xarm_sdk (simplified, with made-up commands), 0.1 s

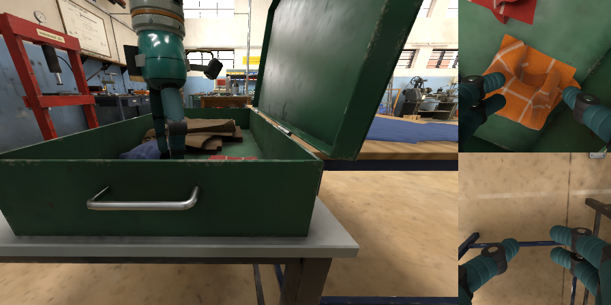R 242 -480 39, 1 0 -100, 0 100 0, 29, tips 0 -23 145, 12 22 147, -12 23 146. L 426 86 90, 0 2 -100, -89 -45 -1, 53, tips 0 35 146, 12 -35 147, -12 -35 147. Base. Head 0 20. Camera 186 0 171, 94 0 -34, 0 -100 0
right.set_servo_cartesian([241.6, -480.2, 39.3, -179.9, 0.6, -179.7])
right.set_gripper_position(194)
right.move_thumb(0.0, -23.5, 145.3)
right.move_index(11.5, 22.3, 146.8)
right.move_middle(-11.5, 22.5, 146.4)
left.set_servo_cartesian([425.6, 86.2, 89.7, -179.4, 0.7, -63.3])
left.set_gripper_position(361)
left.move_thumb(0.0, 35.4, 145.6)
left.move_index(11.5, -35.1, 146.6)
left.move_middle(-11.5, -35.4, 146.6)
base.move(0.0, 0.0, 0.0)
head.move(-0.1, 20.0)

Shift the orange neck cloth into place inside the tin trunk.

right.set_servo_cartesian([241.8, -480.1, 39.3, -179.9, 0.6, -179.7])
right.set_gripper_position(193)
right.move_thumb(0.0, -22.9, 145.6)
right.move_index(11.5, 22.5, 146.9)
right.move_middle(-11.5, 22.2, 146.5)
left.set_servo_cartesian([426.6, 90.2, 88.9, -179.5, 0.7, -54.6])
left.set_gripper_position(349)
left.move_thumb(0.0, 34.4, 145.6)
left.move_index(11.5, -34.6, 146.5)
left.move_middle(-11.5, -35.1, 146.5)
base.move(-0.1, 0.1, 0.0)
head.move(-0.2, 20.1)
